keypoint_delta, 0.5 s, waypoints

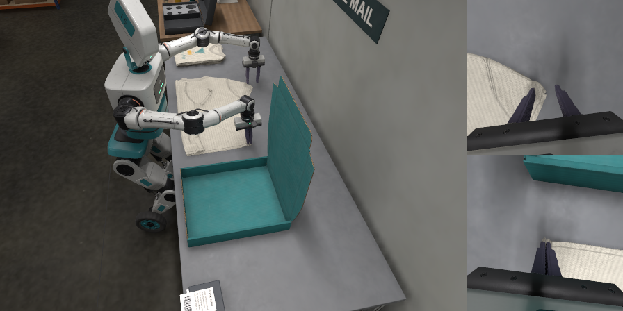R 90 1157 1135, 9 100 2, -98 9 -20, 2. L 127 1141 1655, 0 100 0, 98 0 20, 52. Base. Camera 1181, 1 75 67, 100 -1 0

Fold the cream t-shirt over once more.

R500500500495500499504499501 L479504493499498499508501501 B500500500
